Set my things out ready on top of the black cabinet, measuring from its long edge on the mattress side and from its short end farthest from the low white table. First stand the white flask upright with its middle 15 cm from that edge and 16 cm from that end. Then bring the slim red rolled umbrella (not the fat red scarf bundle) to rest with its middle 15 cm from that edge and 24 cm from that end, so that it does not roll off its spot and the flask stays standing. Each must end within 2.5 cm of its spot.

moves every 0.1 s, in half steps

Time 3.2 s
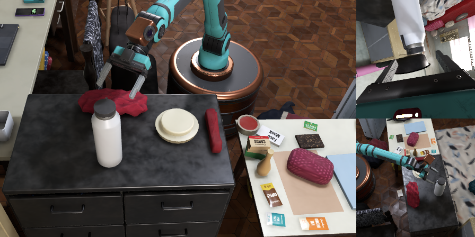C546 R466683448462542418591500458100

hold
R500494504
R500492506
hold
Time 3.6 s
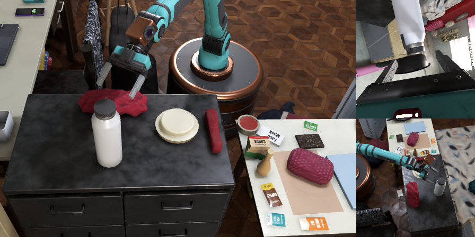C546 R466682449462542418591500458100

hold
hold
R498502496
R494506488
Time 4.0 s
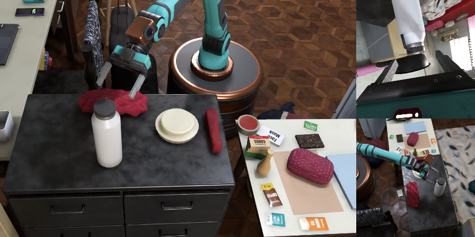C546 R466682449462542418591500458100

R486516472
R480522460
R477526452
R477526452
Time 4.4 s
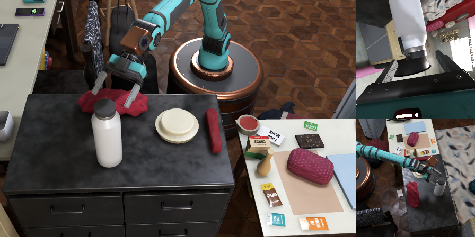C546 R462687441463543418591500458100

R482520460
R484516468
R488510476
R490508482
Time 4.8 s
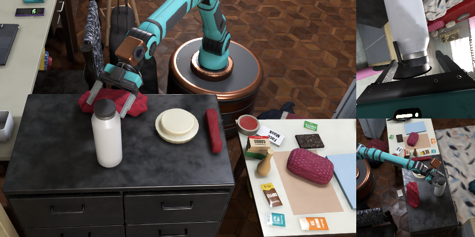C546 R460690436463543418591500458100

R494502490
hold
hold
R500496502
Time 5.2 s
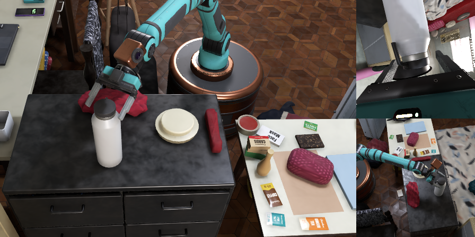C546 R459691434462542418591500458100

hold
hold
R500496504500500500460
R500496504500500500460
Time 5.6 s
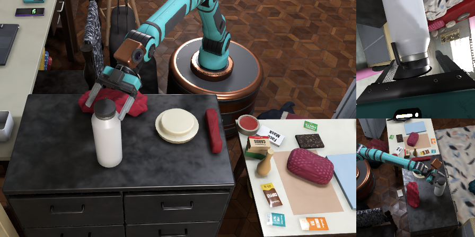C546 R459691434462543418591500458088

R500496504500500500460
R500496502500500500460
R500496502500500500490
R500496502500500500490
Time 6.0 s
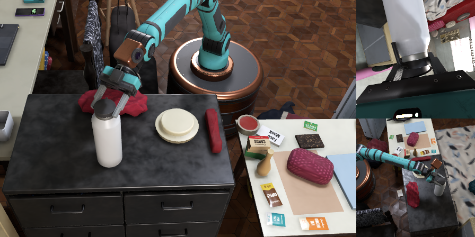C546 R459691434463543418591500458063

R500494504498500500490
R500488504
R500476504
R500460504
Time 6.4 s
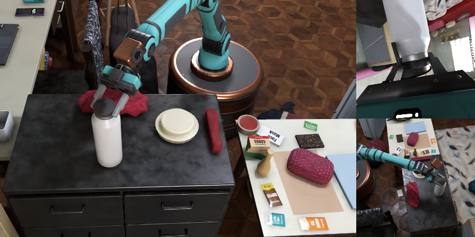C546 R459690434463543418591500458063

R500452504
R500456504
R500470504
R500482504
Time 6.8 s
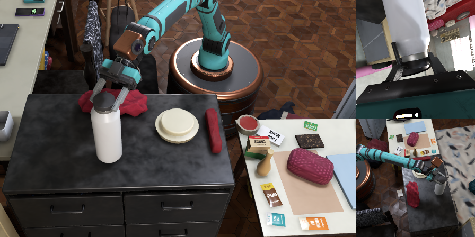C546 R459684434463543418591500458063

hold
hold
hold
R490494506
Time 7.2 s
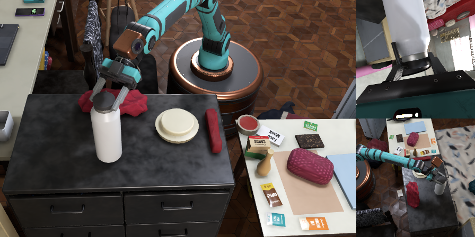C546 R459683434463542418591500458063

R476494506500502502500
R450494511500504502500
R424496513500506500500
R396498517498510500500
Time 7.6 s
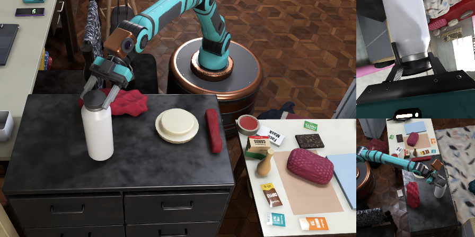C546 R450683435460543419590500456062

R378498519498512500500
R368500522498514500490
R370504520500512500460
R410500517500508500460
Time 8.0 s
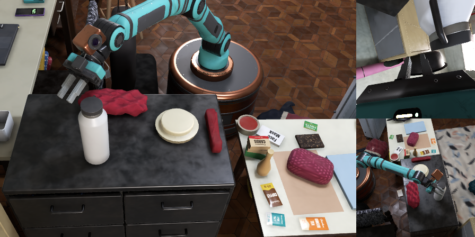C546 R429684438455543421587500450014

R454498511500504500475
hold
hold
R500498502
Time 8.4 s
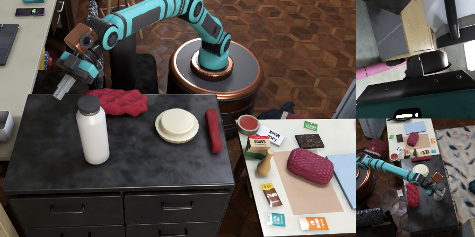C546 R426684439454542422586499449000

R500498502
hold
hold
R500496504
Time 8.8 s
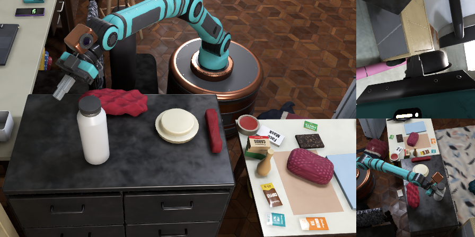C546 R425684439454542422586500449000

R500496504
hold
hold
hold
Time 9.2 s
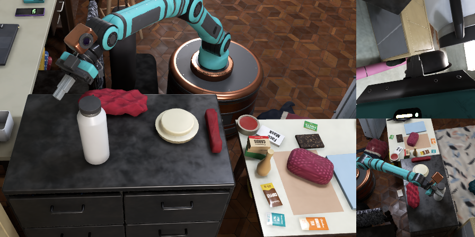C546 R425684439454542422586500449000

hold
R508490504500500500540
R518484504500498500540
R538472502500496500540
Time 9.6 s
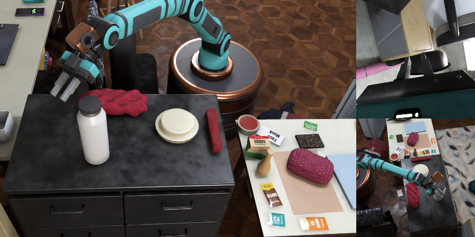C546 R427683439455543422586500450038

R558466501500494500540
R580470501500494500540
R592482501500494500534
R588494499500494502500
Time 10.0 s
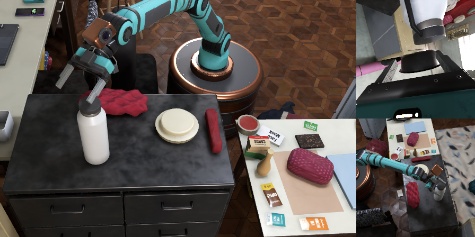C546 R440679438457542420588500453100

R574508499500494500500
R548522497500494500500
R526536496
R508544494
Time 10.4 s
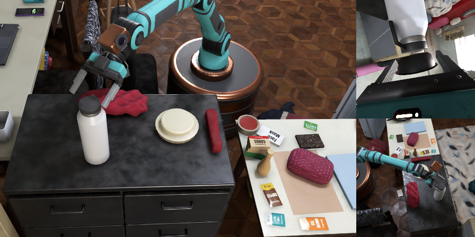C546 R448683437459542419589500455100

R500546494
R498540496
R498532498
R498516500
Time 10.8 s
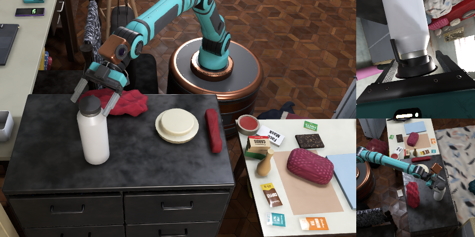C546 R448690436460542419589500455100

hold
hold
hold
hold
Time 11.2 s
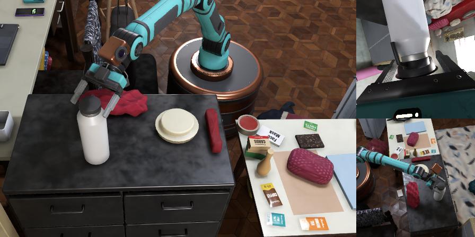C546 R448691436460542419589500455100

R500498504500500500460
R500498504500500500460
R500496504500500500460
hold
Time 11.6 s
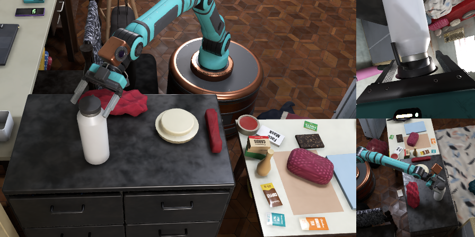C546 R448691436460543419589500455090

hold
R500498502498500500460
R500498502498500500460
R500498502500500500490
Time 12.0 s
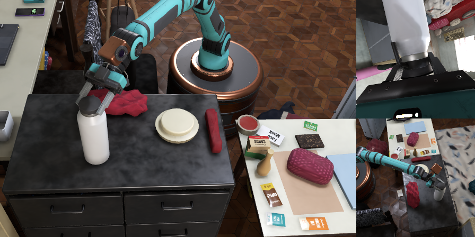C546 R448691436459542419589500455063

R500494502500500500490
R500488502500500500490
R500476504
R500460504
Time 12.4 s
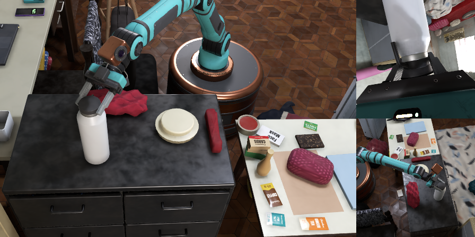C546 R448690435460543419589500455063

R500452506
R500456506
R500470504
hold
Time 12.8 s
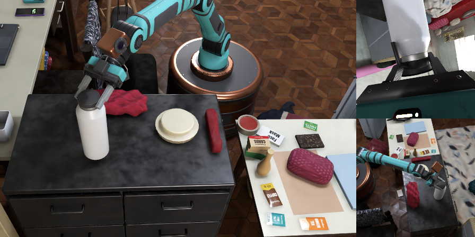C546 R448684436460543419589500455063

hold
hold
R490494506498502500500
R476494508
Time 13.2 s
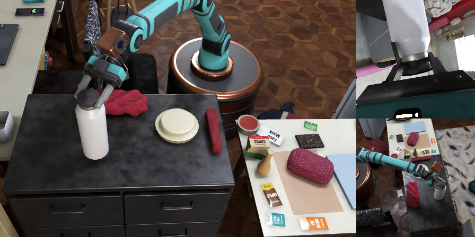C546 R447683436459542419589500455063

R448494511498504500500
R424496513500506500500
R396498517500510500500
R380498519498512502500
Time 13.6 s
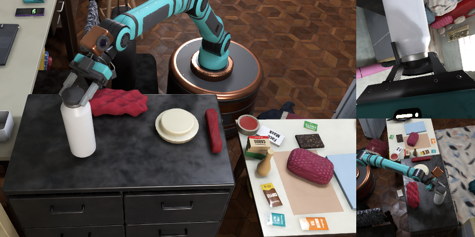C546 R434684438456543421587500451063

R380502521498512502500
R396510517498510502500
R428522513498508500500
R460528508
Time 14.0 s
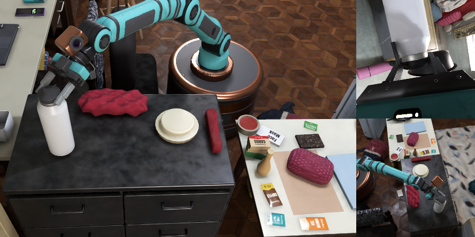C546 R417687440452542423585500447063

R482526506
R496518506
R500510506
hold
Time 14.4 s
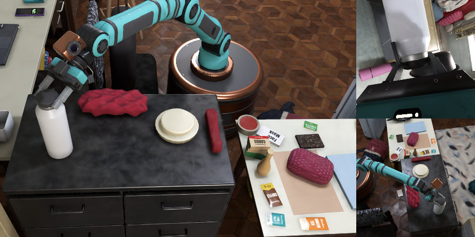C546 R416691440451542423584500446063

hold
hold
R500496502
hold
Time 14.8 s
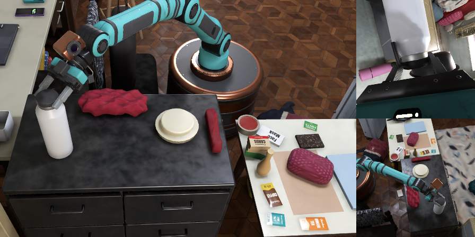C546 R416691440451542423584500446063

hold
R500498502500500500537
hold
hold
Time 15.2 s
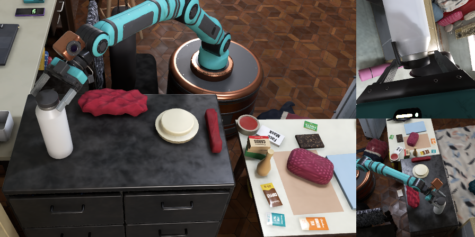C546 R416691440451542423584500446100

hold
R504494508
R510490518
R522480534
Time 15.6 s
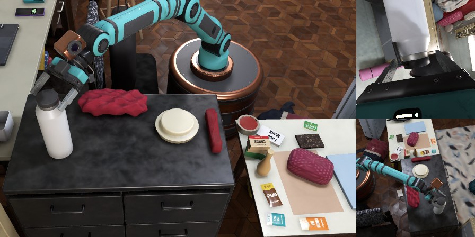C546 R416691441451542423584500446100

R539472554502498500500
R565476567506496500500
R593490573510492498500
R615510567514488496500
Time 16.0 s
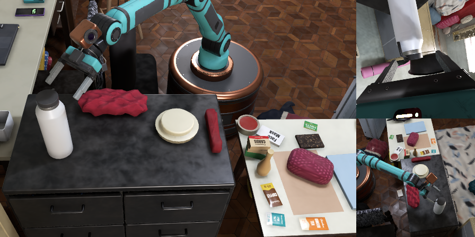C546 R428687452454544423586501449100

R627530556518484494500
R633542548522482494462
R637548544524480494500
R637548544524480494500
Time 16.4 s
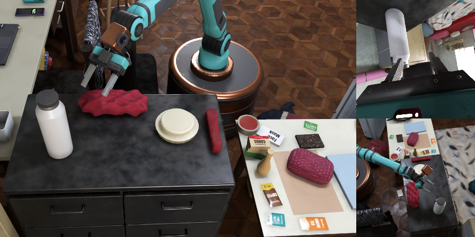C546 R448694459461553425590504457066

R637548542524480494500
R637548542522480492500
R637548544522480492500
R637548544522480492500
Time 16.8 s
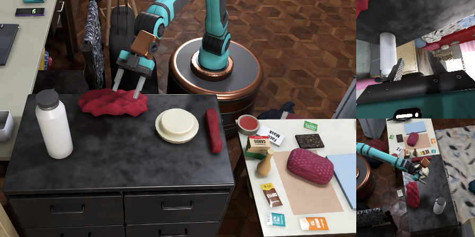C546 R471702466472564428595506468062

R637548544524480494500
R637546544524480494500
R637546544524480494500
R635546546522480492500
